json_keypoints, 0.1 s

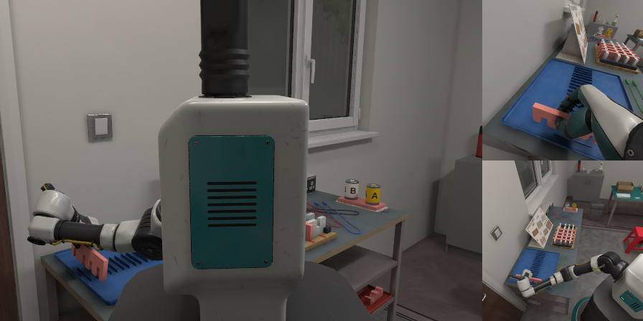R 414 -629 84, 30 -36 -88, -78 -62 -1, 9, tips 16 35 123, 21 59 125, 5 59 125, -10 40 67, -21 39 59. Base. Camera 3 515 568, -6 -98 -19, -100 5 1
{"arm": {"points": [378.6, -585.9, 190.1, 425.7, -620.3, 84.2, 403.3, -638.2, 83.9], "thumb": [15.8, 35.4, 123.3], "index": [20.6, 59.2, 125.1], "middle": [4.6, 58.8, 125.0], "ring": [-9.9, 40.1, 66.6], "little": [-21.0, 38.6, 59.3]}, "base": [0.0, 0.0, 0.000]}

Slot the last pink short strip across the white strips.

{"arm": {"points": [354.4, -583.5, 230.1, 399.5, -618.5, 124.1, 384.5, -631.7, 123.9], "thumb": [16.3, 42.4, 121.0], "index": [20.4, 55.0, 123.9], "middle": [4.7, 55.6, 123.6], "ring": [-10.0, 40.2, 66.9], "little": [-20.7, 38.6, 59.3]}, "base": [-0.1, 0.0, 0.000]}
